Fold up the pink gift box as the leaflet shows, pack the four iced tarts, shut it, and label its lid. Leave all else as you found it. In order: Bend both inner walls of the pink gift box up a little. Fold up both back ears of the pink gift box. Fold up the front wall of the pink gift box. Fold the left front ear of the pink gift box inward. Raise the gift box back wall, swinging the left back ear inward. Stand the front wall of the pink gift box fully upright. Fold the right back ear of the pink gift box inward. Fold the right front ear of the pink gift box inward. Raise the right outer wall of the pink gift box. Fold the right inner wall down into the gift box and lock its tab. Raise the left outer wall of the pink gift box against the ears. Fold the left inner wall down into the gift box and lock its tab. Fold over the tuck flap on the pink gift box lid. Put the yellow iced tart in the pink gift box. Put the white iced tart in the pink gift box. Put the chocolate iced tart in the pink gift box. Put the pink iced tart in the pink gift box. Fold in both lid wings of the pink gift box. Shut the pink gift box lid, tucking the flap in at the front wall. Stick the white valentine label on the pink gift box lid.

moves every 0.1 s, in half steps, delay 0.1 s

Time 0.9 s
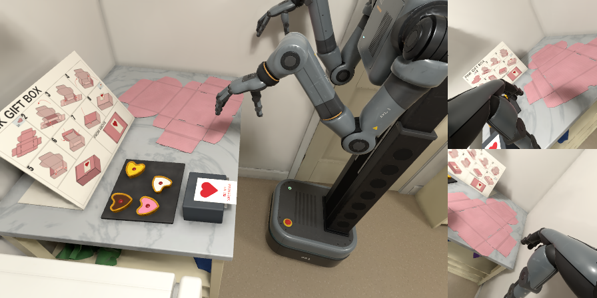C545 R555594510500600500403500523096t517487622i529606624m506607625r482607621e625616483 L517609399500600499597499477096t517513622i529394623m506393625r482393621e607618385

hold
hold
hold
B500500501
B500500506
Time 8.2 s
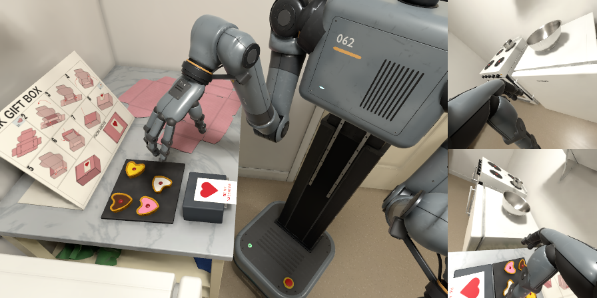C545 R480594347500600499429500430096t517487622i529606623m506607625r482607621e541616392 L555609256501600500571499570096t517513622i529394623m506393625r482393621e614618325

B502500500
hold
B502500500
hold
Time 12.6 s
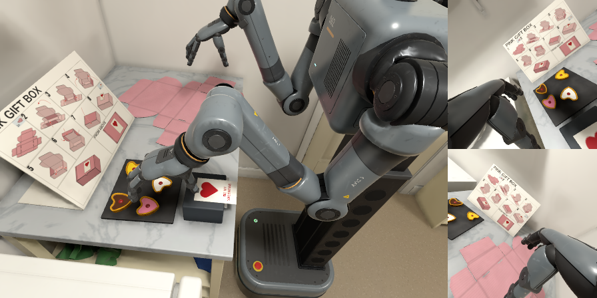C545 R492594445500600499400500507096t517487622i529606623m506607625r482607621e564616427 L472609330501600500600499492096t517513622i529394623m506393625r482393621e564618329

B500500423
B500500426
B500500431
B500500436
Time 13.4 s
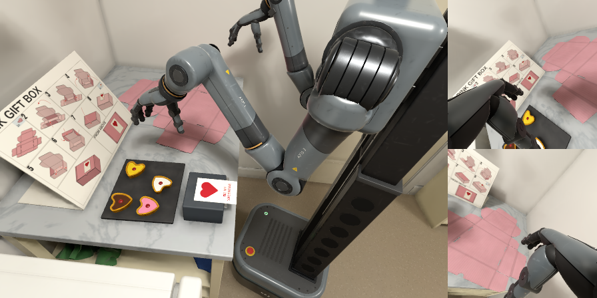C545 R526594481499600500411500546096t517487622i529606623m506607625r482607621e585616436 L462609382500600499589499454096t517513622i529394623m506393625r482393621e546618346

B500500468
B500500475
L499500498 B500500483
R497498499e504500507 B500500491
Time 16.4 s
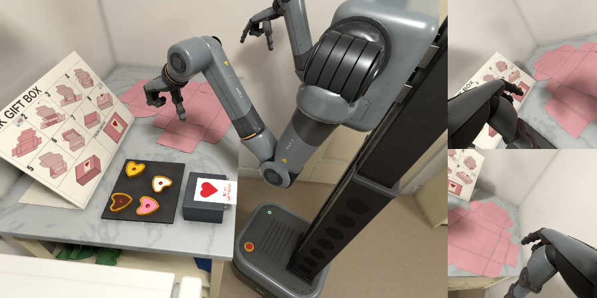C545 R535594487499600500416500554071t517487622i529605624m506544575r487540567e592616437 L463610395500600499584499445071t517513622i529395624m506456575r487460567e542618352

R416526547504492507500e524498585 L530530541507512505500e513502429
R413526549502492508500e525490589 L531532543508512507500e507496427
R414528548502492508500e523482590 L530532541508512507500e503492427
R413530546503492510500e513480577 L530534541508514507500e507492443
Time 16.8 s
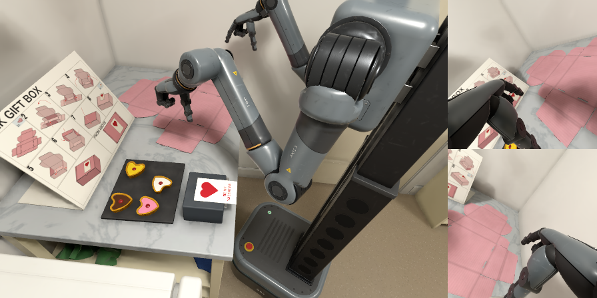C545 R519599496496600501413496550071t517487622i529605624m506544575r487540567e596615454 L468615403496600504579506439071t517513622i529395623m506456575r487460567e545618338

R415534545503490510500e494482547 L529536539509514509500e522496465
R416536547503490510500 L527538540511514508500
R416538547504490511500 L526540538511516508500
R417542544506490510500 L524540535509516509500
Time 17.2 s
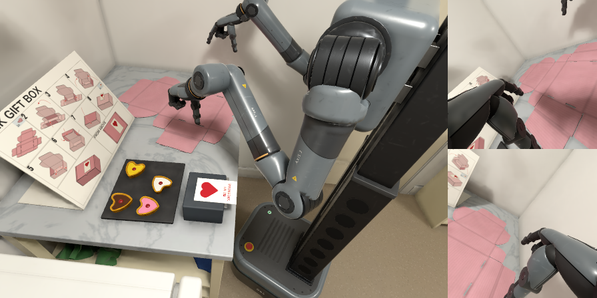C545 R500606506491600502411491544071t517487622i529605624m506544575r487540567e594611466 L474623412491599511572514432071t517513622i529395623m506456575r487460567e548617329

R419546543506490510500 L523540529510516510500
R422548541505488513500 L521540525510516510500
R424554540505486513500 L516540521510516510500
R428560540505486513500 L511540516511516508500
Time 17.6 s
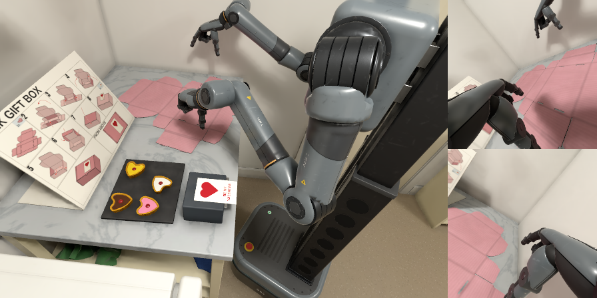C545 R483616515483598504408483536071t517487622i529605624m506544575r487540567e587607470 L479632419486597519562524425071t517513622i529395623m506456575r487460567e554616325

R435570536506484515500 L508542510511516508500
R443578529507482517500 L505540504509514509500
R461584520507484517500 L503540501505508504500
R477586513506486515500 L503538501
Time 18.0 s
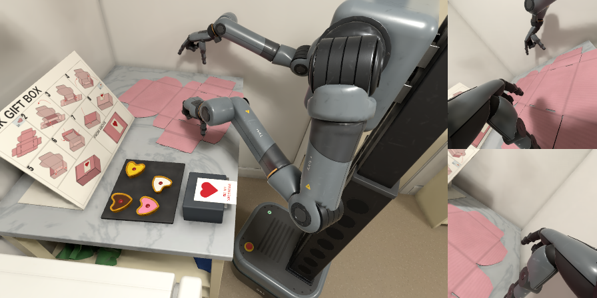C545 R468630523473596505407473524071t517487622i529605624m506544575r487540567e581603474 L481641422482594528551533421071t517513622i529395623m506456575r487460567e555614319

R492580507505490509500 L501536502
R499568503 L500534500
R500542500 L499524498
R499516498
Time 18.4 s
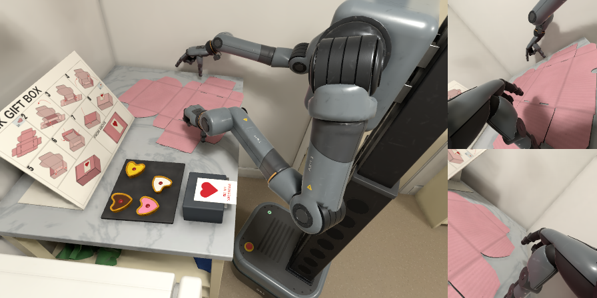C545 R465647525467594506407466517071t517487622i529605624m506544575r487540567e580601474 L481649422482594529550534420071t517513622i529395623m506456575r487460567e555614319

hold
hold
hold
hold
R502502499 L500502500
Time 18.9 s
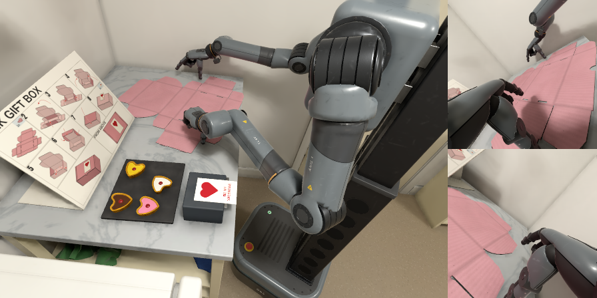C545 R465649525466594506407466517071t517487622i529605624m506544575r487540567e579601474 L481650422482594529550534420071t517513622i529395623m506456575r487460567e555614319

R503508498 L501508502
R504514500 L501512502
R504516500 L501512502
R504512500 L501512502
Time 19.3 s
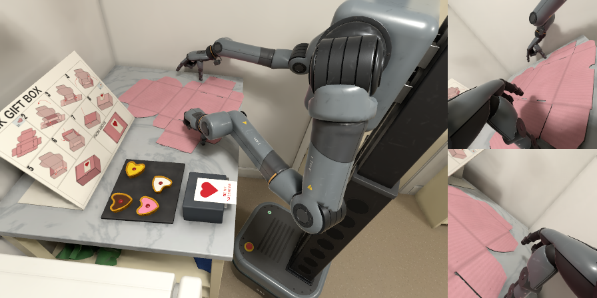C545 R466651525467594506407466517071t517487622i529605624m506544575r487540567e579602474 L481652422482594529550534420071t517513622i529395623m506456575r487460567e556614319

R502508499 L500508500
R503506496 L500508500
R503506494 L497506506
R506506490 L494506510
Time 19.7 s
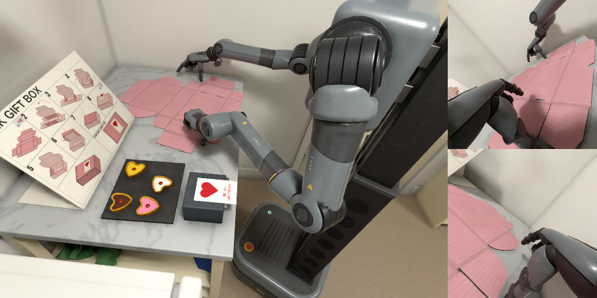C545 R466652524466594506407466517070t516488622i529605624m506544575r487540567e580602474 L481652422482594528550533420071t516513622i529395623m506456575r487460567e555614320

R505506488 L493504513
R507506487 L494502510t501496501
R509504488t502498499 L494502501t501495502
R516504487 L490502490t501495502
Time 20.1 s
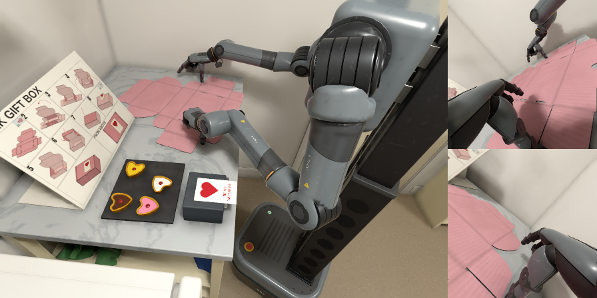C545 R468652522467594506407466517070t516488622i529605624m506544575r487540567e581603472 L480653424483594528550533420073t517515621i529395623m506456575r487460567e554615322

R522504481t502498499 L487502480
R529504475t502498500 L484504475t499497501
R533504468 L479506470
R536504466 L477504467
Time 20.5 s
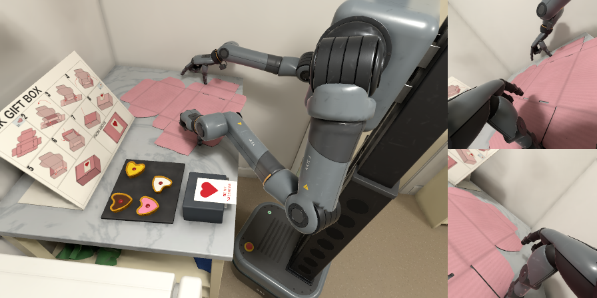C545 R473652518467594506407466517070t517488622i529605624m506544575r487540567e587607469 L477652420483594529550533420068t519510623i529395623m506456575r487460567e552614319

R538506465 L477504467501502502500t497501499
R536506466t502497499 L477504471t497502499
R533506468 L478504473
R527506474 L483506477t496503499
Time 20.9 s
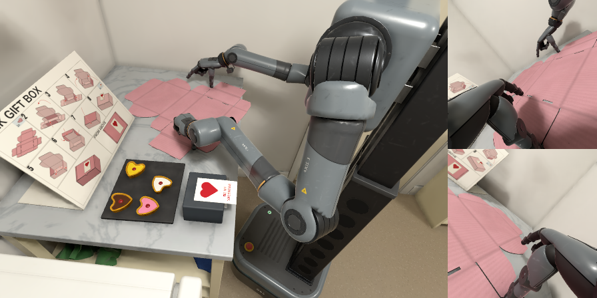C545 R480652511467594506407466517070t517488622i529605624m506544575r487540567e596612464 L473652414483594529550534420068t518510623i529395623m506456575r487460567e549611313

R519504480 L489504484t497503499
R511504487 L491504489t497503499
Rt501498499 Lt498503499
hold
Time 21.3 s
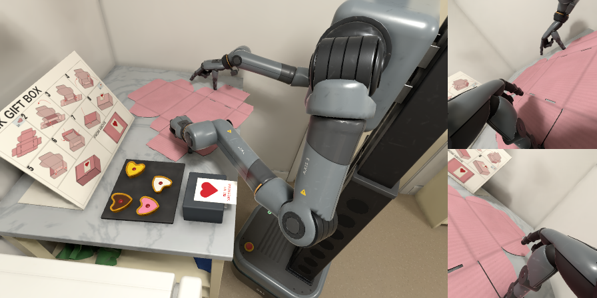C545 R484652507467594506407466517071t517487622i529605624m506544575r487540567e601614461 L470652411482594529550534420070t516512622i529395623m506456575r487460567e547610310

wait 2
Rt501498499
Rt500498498
Rt500497498
Rt500496498 Lt500501499
Rt500496498
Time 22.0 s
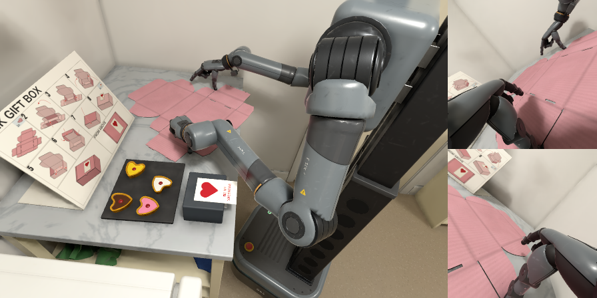C545 R484652507467594506407466517072t517486620i529605624m506544575r487540567e601614461 L470652411482594529549534420071t516513622i529395623m506456575r487460567e546610310

Lt500501500
R502502499
hold
Rt500498499 Lt501500500
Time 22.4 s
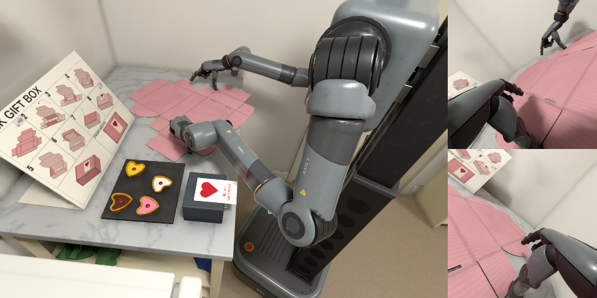C545 R484653507467594506407466517074t517484619i529605624m506544575r487540567e601614460 L470652411482594529549534420072t516514621i529395623m506456575r487460567e546610310

hold
R501500502
L501502502t501500500
Rt499498499
Lt501499500
hold
Lt502499500
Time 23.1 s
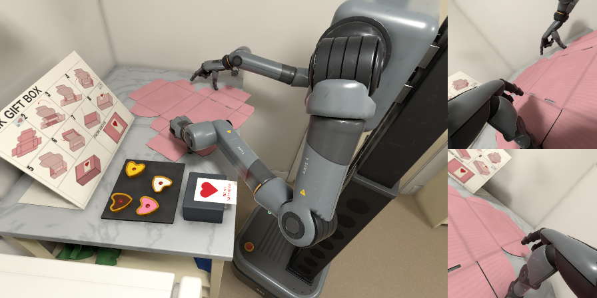C545 R484652507467594506407466517074t517484619i529605624m506544575r487540567e601614460 L470652411482594529549534420071t516513621i529395623m506456575r487460567e546610310

R499502498 L500500500
hold
Lt501502499
Rt500499500 Lt501504498
Lt500504498
Lt500504498
hold
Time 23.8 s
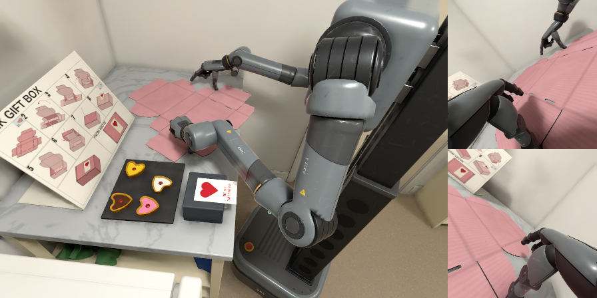C545 R484653507467594506407466517075t516483619i529605624m506544575r487540567e601614460 L470652411482594529549534420074t518516619i529395623m506456575r487460567e546610310

hold
Lt499500500
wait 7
R498484508498498488500t501500500i500499501 L498486497487500493500t499499501i500501501
R496470514496496472500t501503501i500497501 L493472495475500484500t499496501i500503501
R504470511496494468500t501505502 L483470498470504483500t500494503
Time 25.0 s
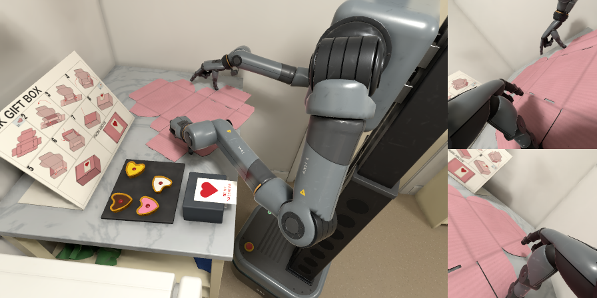C545 R484652507470595505406470517075t516483619i529605624m506544575r487540567e600614462 L470652411484595526550530419074t517517619i529395624m506456575r487460567e545610310

R517480502495494466500t500509504i499495501 L475480505470508483500t500491504i499505501
R528484493496492468500t500511505i500493502m500500499 L470484508470510483500t501490504i500508502m500500499r500500499
R535488489498492467500t500505502i500497500m500499500 L469488506471510484500t500496501i499504500m500500499r500499500
R536490491496492468500t500504501i500497500m500500501 L472490504472512486500t500497500i500503500m500500501
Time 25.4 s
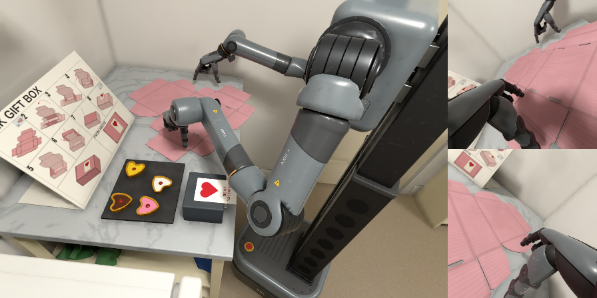C545 R488647508494600501401494512064t517491623i528599625m506544575r487540567e595610469 L466647411497600504549505413062t517507624i528401625m506456575r487460567e528608314

R536490494496490472500t500502499i500498499m500500501 L477492499477516488500t500498500i500501500m500500501
R533492498497490483500t500502500i500499500 L482490492487524493500t500486502i499513501m500500498r500500498
R533494502499490494500t500509501i500491501m500500498r500500498 L486490487497532499500t500496500i500504500m500500499r500501500
R534494504498490501500t500502500i500498500m500500499r500500499 L489492484503536501500t500498499m500500501
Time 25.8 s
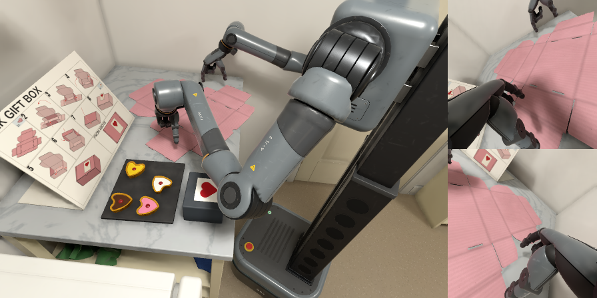C545 R496645506513599499401513505057t517496624i528596625m506544575r487540567e595608473 L461645410505599487537486408055t517502624i528406626m506456575r487459567e514604319

R535492506499490503500t500504500i500497500r500500501 L489494484503536501500t500502499i500499498m500500501r500500501
R534494508501490502500t500501499i500499499m500500501r500500501 L487494484502536499500t500499499i500502498m500500501
R533496509501490502500t500503499i500497498 L487494484502536499500t500495500i500504500m500500499
R531498510499490503500t500504497i500496497 L488498486503536501500t501483500i499514501m500500497r500500497
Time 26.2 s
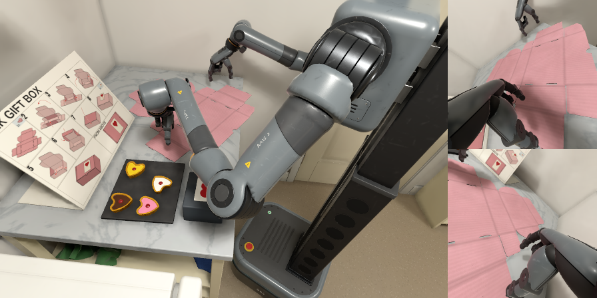C545 R504644507512599500401512498050t517501624i528591625m506544574r487540567e601608474 L458643406501599488510488401049t517499624i527411624m506456575r487460567e509599316

R529496507499488503500t500505494i500495493 L489498488504536500500t500498498i500504493m500500501r500501500
R528498505498488505500t500505493i500495493 L488500486506536499500t500498493i500501493m500500501r500500501
R526500506498490508500t500504493i500496493 L489502488510534497500i501496493r500500502
R527506503498490513500t500504493i500497494 L488506491513534495500t500500493i500500494
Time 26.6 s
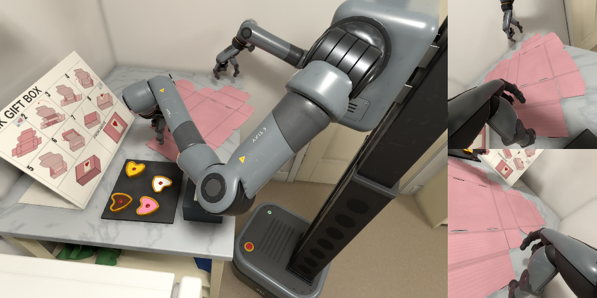C545 R510643509509600501401509489041t518507619i527584619m506544575r487540567e607608475 L455643404499600491483491402037t517491622i527419620m506456575r487460566e504595316

R527508503497488515500t500506500i500495499m500500499r500500499 L488508491515534494500t500497493i500504493
R524514502495488516500t500502498i500498498m500500499r500500501 L486510492515532494500t500496493i500504493
R520518503495488516500t500504495i500496496m500501500r500500501 L489516492515532494500t500496494i500504495
R514528501497490515500t500505498i500495498m500500499r500500499 L494524497513528495500t500496496i500502499
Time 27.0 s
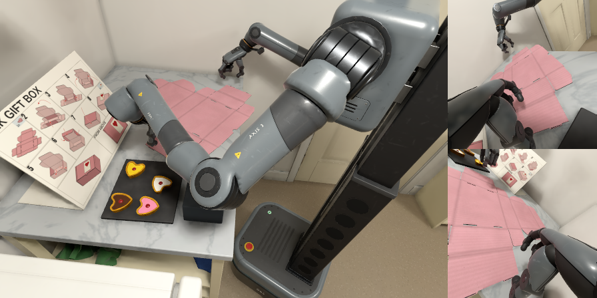C545 R515645510498600499402498481033t518512615i527580615m506544574r487540566e614609473 L453645402502600502459502409034t517489613i527420612m506456575r487460567e501594319

R507536501499492510500t499499498i500500498m500500501r500500499 L497534499510522497500t500494500i499506499m500500498r500500498
R502548499498496505500t499500500i500500499 L498548501505514497500t500498498i500501499m500499500r500500499
R499554498t500508498i499493497m500500498r500500499 L501556502t500497500i500503499m500500499
R498538497t500500497i500500497m500500501r500500501 L501538502t500501498i500498499m500500501r500500501
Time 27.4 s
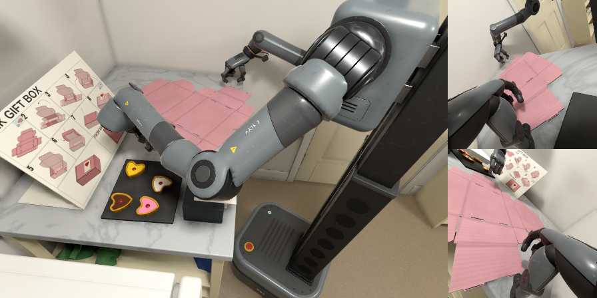C545 R517652510490599497404490476030t517514611i527578611m506544575r487540566e617610470 L452652402506599509445511417026t517483610i527425609m506456574r487460566e499594324

Rt500502499i500498499m500500499r500500501 Li500498500
Rt500497498i500504500m500500501 Li500498500
R502498499i500502500
hold
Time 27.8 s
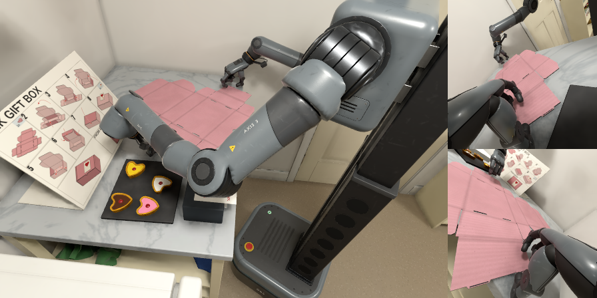C545 R517657509490599497404489476026t517517609i527575609m506544574r487540567e617611470 L452657402506599509444511418028t517484608i527423609m506456575r487460567e499596326

hold
R502504499 L500504500
R504508495500502500500 L500510500500502500500
R507514492 L500514500
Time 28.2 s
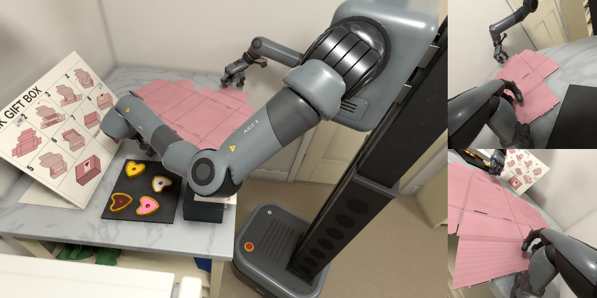C545 R517658509490599497404489476028t517516608i527577609m506544575r487540567e617611470 L452658402506599509444511418028t517484608i527423609m506456575r487460567e500596326

R508514493500502500500 L498514501500502500500
R506512494 L498512501
R503508498500502500500
R500506496 L502506503
